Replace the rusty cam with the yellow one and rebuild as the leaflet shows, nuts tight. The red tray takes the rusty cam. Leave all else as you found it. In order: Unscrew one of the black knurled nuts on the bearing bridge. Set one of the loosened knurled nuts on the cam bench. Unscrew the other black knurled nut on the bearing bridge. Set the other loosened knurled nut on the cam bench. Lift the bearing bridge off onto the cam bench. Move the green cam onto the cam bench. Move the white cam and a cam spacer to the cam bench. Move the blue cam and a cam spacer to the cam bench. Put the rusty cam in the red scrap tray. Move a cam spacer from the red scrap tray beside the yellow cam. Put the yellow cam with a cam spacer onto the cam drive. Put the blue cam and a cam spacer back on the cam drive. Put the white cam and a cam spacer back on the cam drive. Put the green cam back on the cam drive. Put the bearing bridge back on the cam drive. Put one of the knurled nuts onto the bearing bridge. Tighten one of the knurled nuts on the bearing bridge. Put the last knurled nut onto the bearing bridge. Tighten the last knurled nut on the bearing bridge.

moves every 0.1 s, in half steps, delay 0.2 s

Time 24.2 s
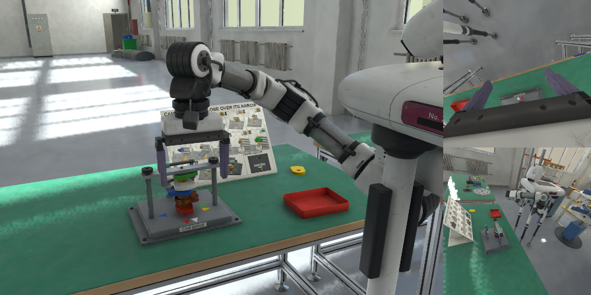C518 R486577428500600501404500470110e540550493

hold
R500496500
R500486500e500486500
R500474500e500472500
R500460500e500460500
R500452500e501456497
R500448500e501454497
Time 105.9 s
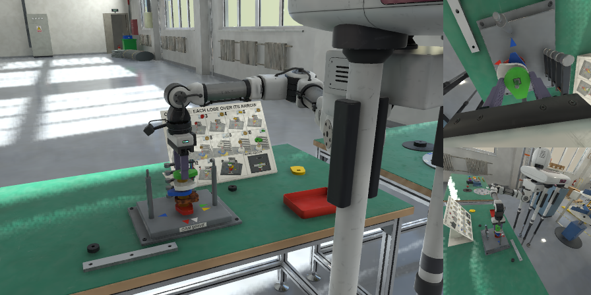C518 R469608513500600500461500592051e557547535

R519418498e514468496
R553432501
R589456502
R617486502
R628508502
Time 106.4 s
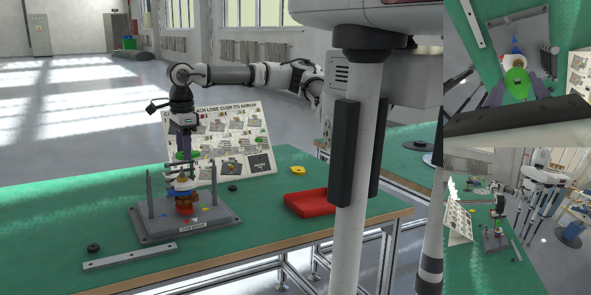C518 R473592513500600500461500592051e562540534

R628532502
R623548502
R613570502
R600588503499502498500
R580606502
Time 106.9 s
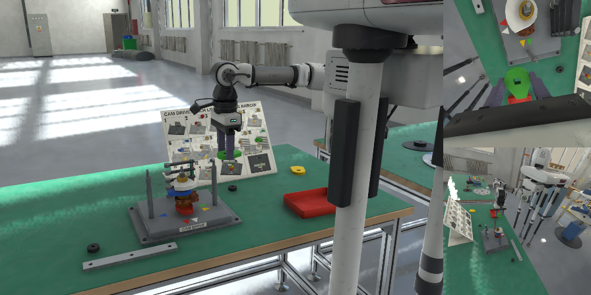C518 R504595514499600500461500592051e593544531

R560616502
R539622500
R526618499e522564486
R515594500
R506566499
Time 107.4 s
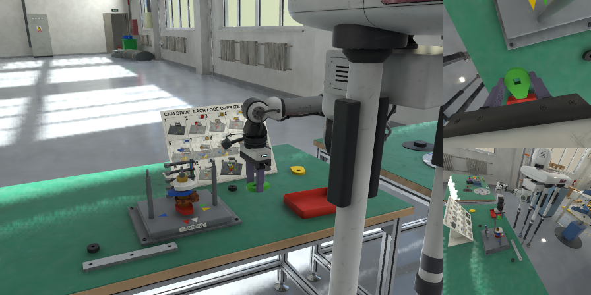C518 R523622514500600500461500592051e613558524

R503532501
R500510500
hold
hold
R500516500
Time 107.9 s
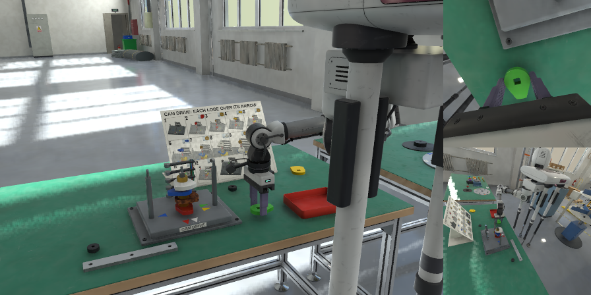C518 R525638514500600500461500592051e615566523

R500532500
R500532500
R500520500502500499520
R500510500
R500506500500500500500
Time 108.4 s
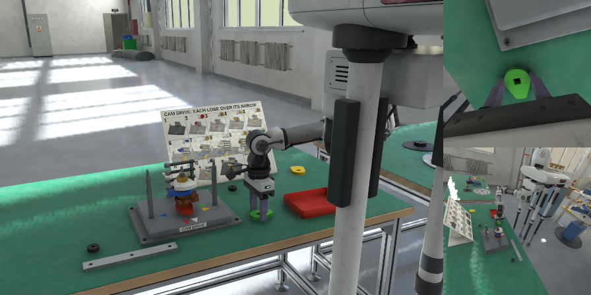C518 R525643514500600500461500592051e614569523

hold
hold
hold
hold
hold
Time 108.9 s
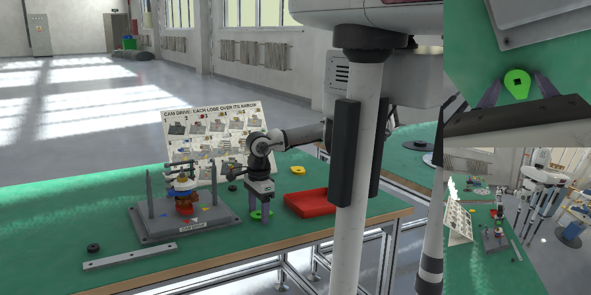C518 R525644514500600500461500592071e614569523

hold
R498476501
R498444501
R495406498e502458504
R490382498
R479370498
R465370496
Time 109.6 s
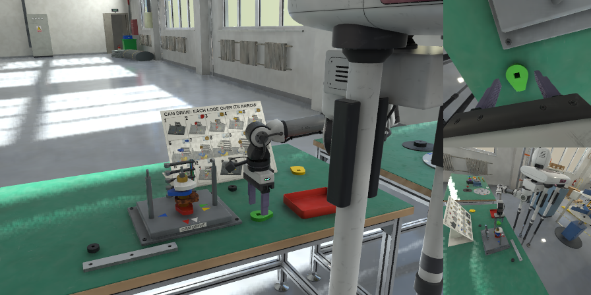C518 R525634514500600500461500592071e614564524

R447374495
R430382494498500501519
R410398494
R394416493
R380438492
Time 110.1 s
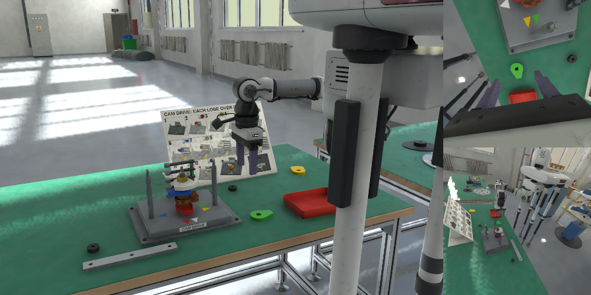C518 R514601513500600500462500592071e604547528

R371456492
R369482491
R376508492e373504504
R405546494
R440576498
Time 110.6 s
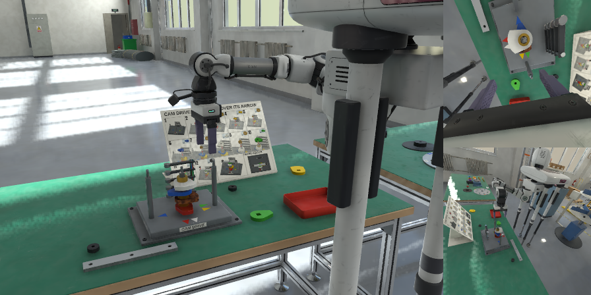C518 R484587511501600499462501592090e571537534

R472580501
R492566501
R500538500
hold
R500502500
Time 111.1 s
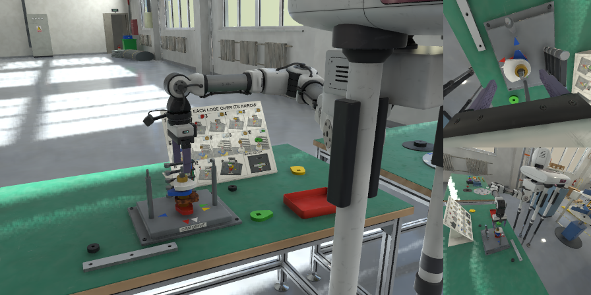C518 R470600510501600500462501592090e557545534

hold
R500504500
R500516500
R501532502500498500500
R501542502
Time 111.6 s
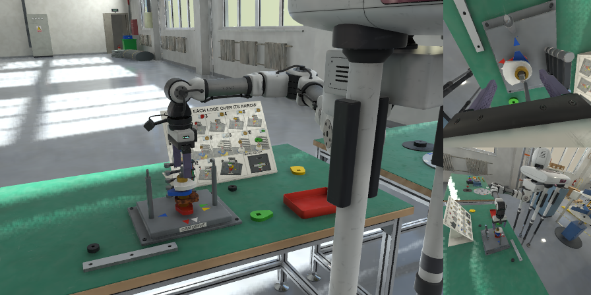C518 R470604510500600500462500592090e557546535

R500544500
R500532500
R500520500502500499465
R500508500
R500504500
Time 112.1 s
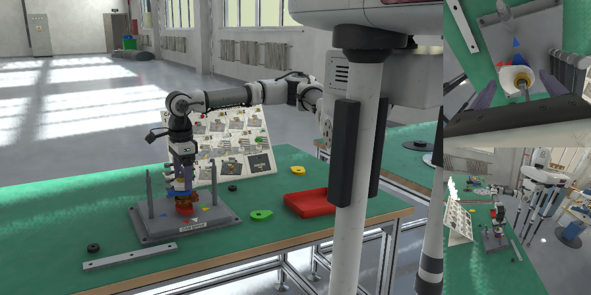C518 R470613510500600500461500592090e557550535

hold
hold
R500500500
hold
hold
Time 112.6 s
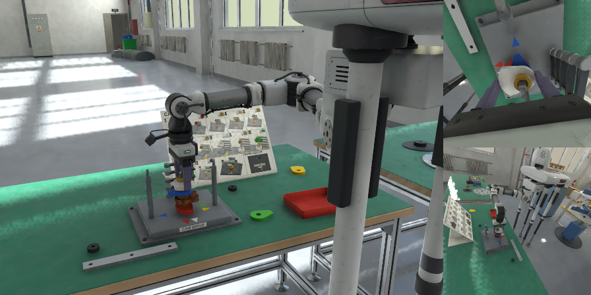C518 R470614510500600500461500592071e557550535

hold
R500476500
R500450500
R499424498
R503414501
R512408508
R526412519498500501500
R556430541
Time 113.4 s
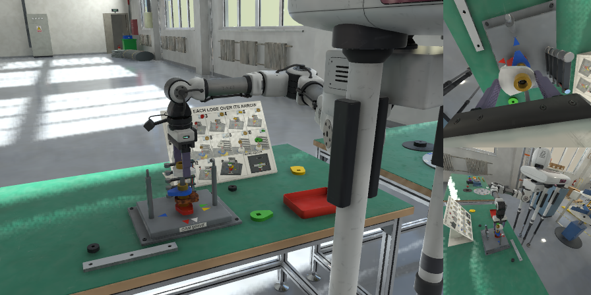C518 R470601510500600500461500592071e557544534

R583454559
R602480573
R604502576
R601530573
R594554568e595546488
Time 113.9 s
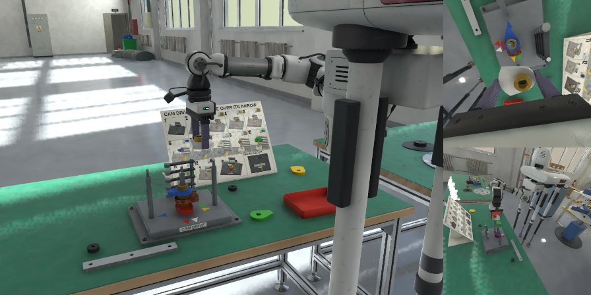C518 R486587522500600500461500592071e575538534

R581582558
R565600548502502499500
R546614534
R533620525
R523624516
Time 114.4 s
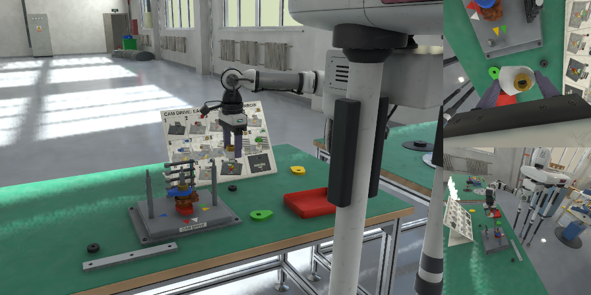C518 R508603538500600500461500592071e598550531

R513620510
R507596506
R503564503
R502530499
hold
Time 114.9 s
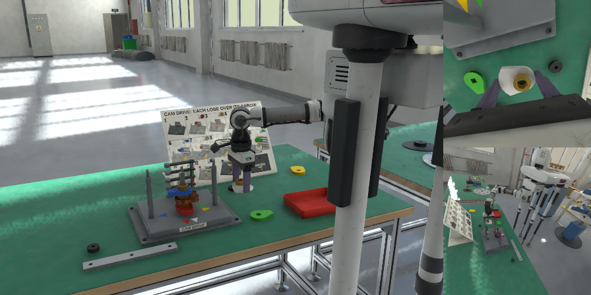C518 R513633542500600500461500592071e603564529

hold
hold
R500498500
hold
R500508500
R500524500
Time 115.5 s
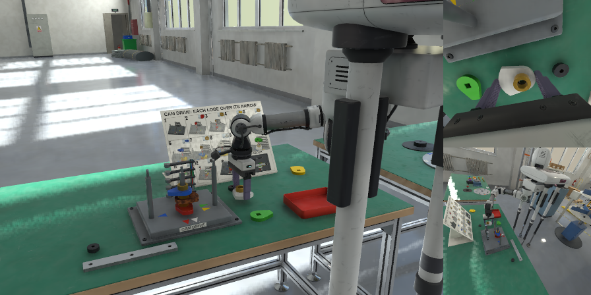C518 R514638542500600500461500592071e603566529

R500532500
R500524500
R500514500500500500519
R500506500
hold
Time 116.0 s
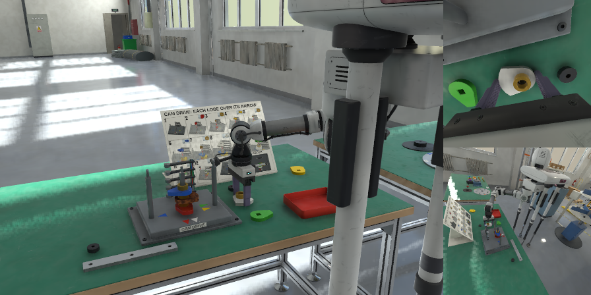C518 R514643542500600500461500592071e602569529

hold
hold
hold
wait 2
R500472500e502496499
R500440500e503478501
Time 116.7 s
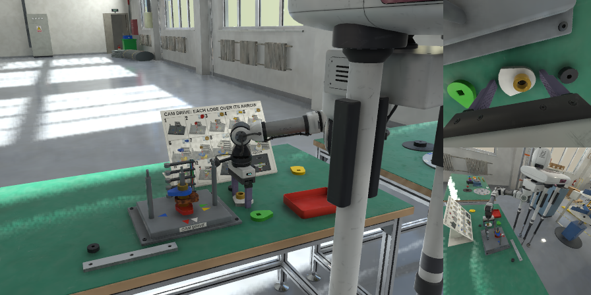C518 R513644542500600500461500592090e602569529

R497402497
R490378491
R476364485
R463368475498500501481
R443378462
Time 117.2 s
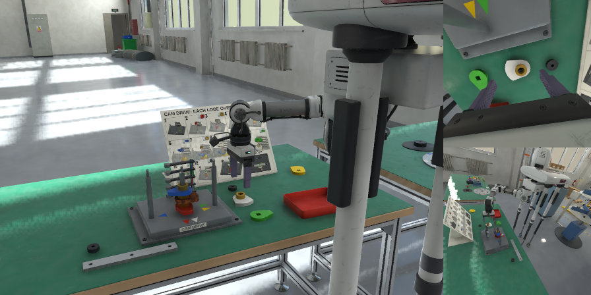C518 R512622542500600501461499592090e602561529

R428390451
R410408440
R398426434
R391446428e382470511
R389466427
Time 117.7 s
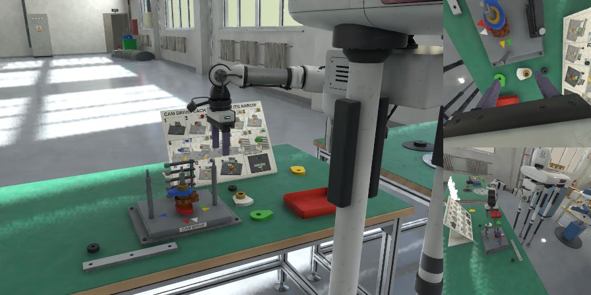C518 R498596532500600500462500592071e588545533

R400500433
R419532446
R451570469500500500500
R476594486
R495592498
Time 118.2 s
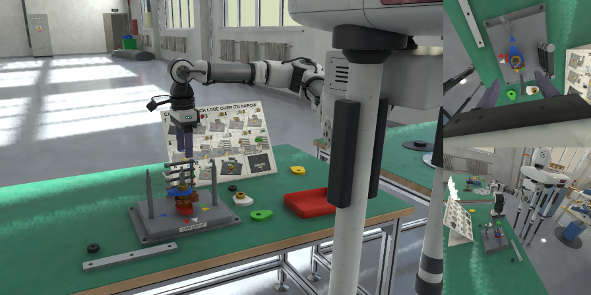C518 R472591514500600500462500592071e560540534

R500572500
R500540500
hold
hold
hold
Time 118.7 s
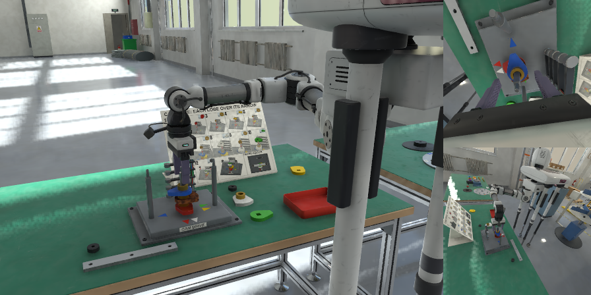C518 R469610513500600500462500592071e557549535

hold
R503516501500496500500
R503532501500494500500
R502544499
R500542500500498500500
R500532500500498500500
R500520500500498500464
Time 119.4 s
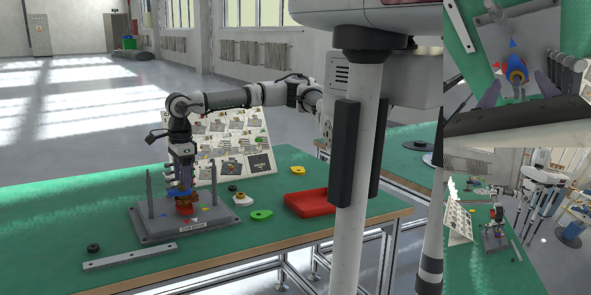C518 R469616513500600500459500591071e557552535

hold
R500504500
hold
hold
hold
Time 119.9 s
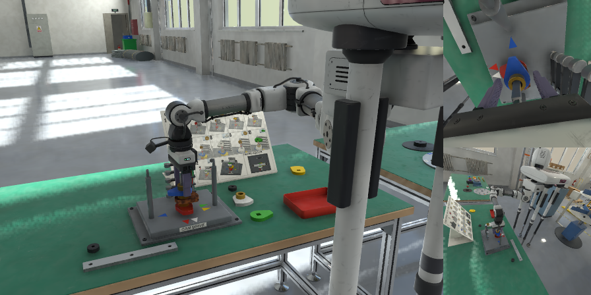C518 R469620513500600500458500591058e557554535

hold
hold
R500474500
R500446500
R500420500
R499408498
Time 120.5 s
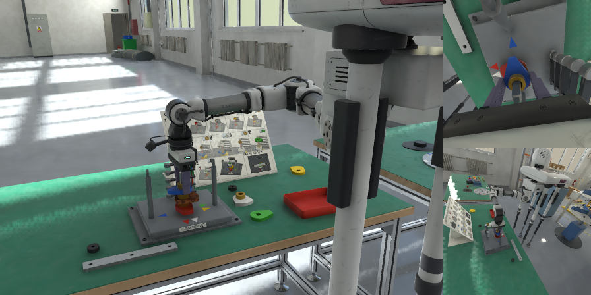C518 R469618513500600500458500591051e557554535

R497402499e498458495
R491404495e490462493
R465414485
R433428468500502500500
R402454456
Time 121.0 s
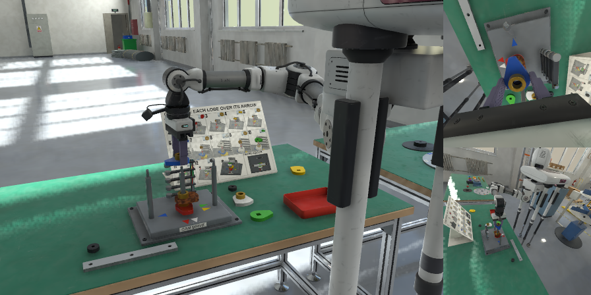C518 R468595512500600500458500591051e557543534

R380480448500502500500
R376514448
R381542450501504502500
R398576458
R416600465
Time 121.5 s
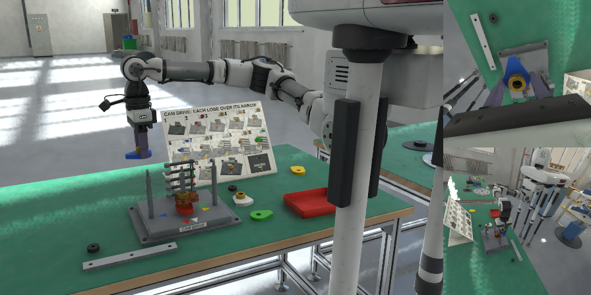C518 R441589500501600500460501591051e531538525

R438622475
R455632483501502502500
R472636491
R484632494
R492608497
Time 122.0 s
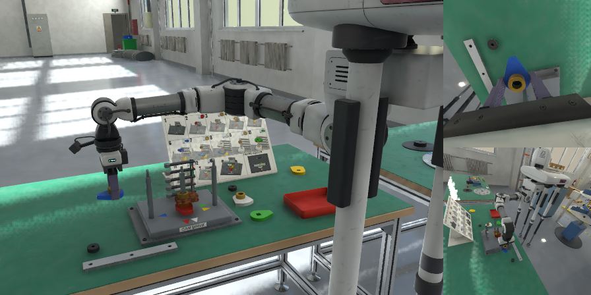C518 R424617492501600500461500592051e512551516

R497576499
R501538502
R503514501
hold
hold
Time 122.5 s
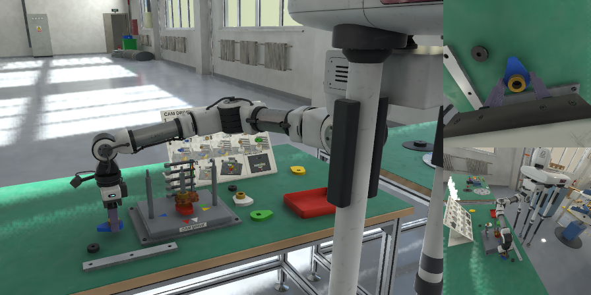C518 R422638492500600500461500592051e509563513

R500516500
R500532500
R500532500
R500520500500500500520
R500508500
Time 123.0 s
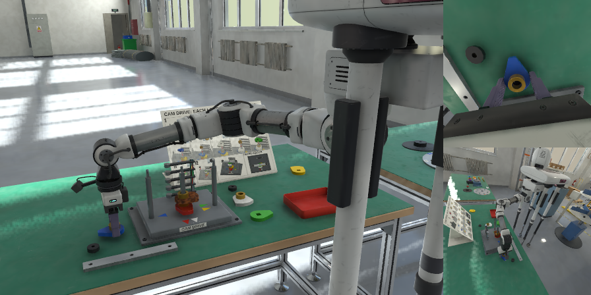C518 R422641492500600500461500592051e509565513

R500502500
hold
hold
hold
hold
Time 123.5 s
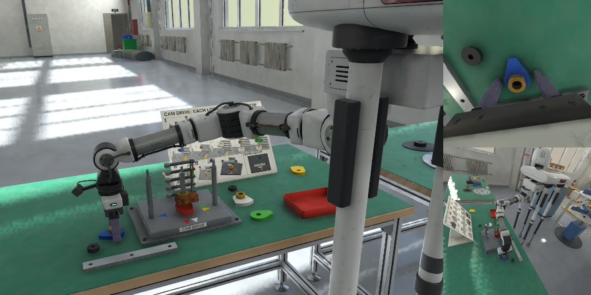C518 R422644492500600500461500592071e508567513

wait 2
R500474500
R500444500
R503406501498502501500
R509382500499506503500
R521368508500518504500
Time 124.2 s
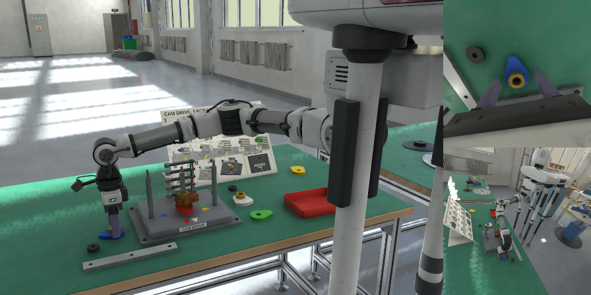C518 R422641492500600500461500592071e509564513

R534370513498530505500e547438532
R552380523496546511500e570444543
R570392530496562515519e595446552
R590412539500582520500e618446554
R605432545503596523500e633450548
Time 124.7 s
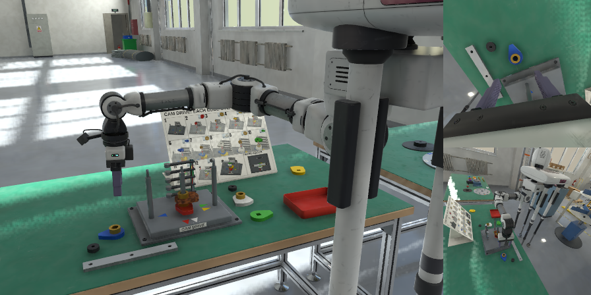C518 R427610494496600500476499597071e519548521

R612456549509602525500e632452535
R616478549512604523500
R611496547515602519500
R603514544518596516500
R576540534515570509500
